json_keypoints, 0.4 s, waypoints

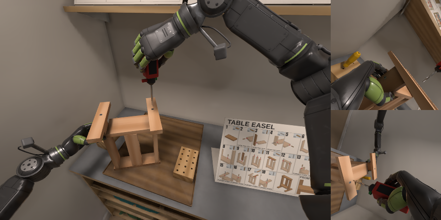R 517 -65 495, 67 17 -72, -32 94 -7, 35, tips 20 23 124, 21 74 126, 4 72 126, -12 70 121, -28 68 109. L 514 137 253, -1 -100 0, -100 1 -2, 53, tips 15 -14 124, 21 -82 125, 4 -82 126, -12 -82 122, -27 -77 109. Base. Head -13 38. Camera 108 -19 640, 77 -17 -61, -22 -98 0
{"right": {"points": [436.1, -86.0, 581.4, 525.6, -91.1, 496.9, 507.9, -39.0, 493.1], "thumb": [20.2, 22.9, 123.9], "index": [20.8, 73.8, 125.6], "middle": [4.1, 72.3, 126.3], "ring": [-12.1, 69.9, 121.3], "little": [-27.8, 68.3, 108.7]}, "left": {"points": [514.9, 257.3, 252.1, 477.4, 137.6, 251.9, 550.5, 137.0, 253.5], "thumb": [15.0, -13.5, 124.1], "index": [20.6, -81.5, 125.4], "middle": [3.8, -81.8, 125.5], "ring": [-12.2, -81.9, 121.7], "little": [-27.4, -77.2, 109.1]}, "base": [0.0, 0.0, 0.000], "head": [-0.222, 0.659]}

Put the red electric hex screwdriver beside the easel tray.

{"right": {"points": [428.7, -136.8, 586.9, 510.0, -134.9, 496.4, 503.6, -95.5, 500.4], "thumb": [14.2, 61.9, 106.9], "index": [20.8, 50.1, 118.6], "middle": [4.3, 60.8, 122.6], "ring": [-11.2, 62.7, 119.1], "little": [-27.7, 66.8, 108.7]}, "left": {"points": [514.6, 257.5, 252.0, 484.6, 137.7, 252.0, 542.9, 137.3, 253.2], "thumb": [18.5, -65.6, 104.1], "index": [20.6, -50.7, 117.6], "middle": [4.1, -63.9, 121.2], "ring": [-12.4, -75.0, 121.4], "little": [-27.5, -77.0, 109.1]}, "base": [-0.2, 0.0, 0.000]}
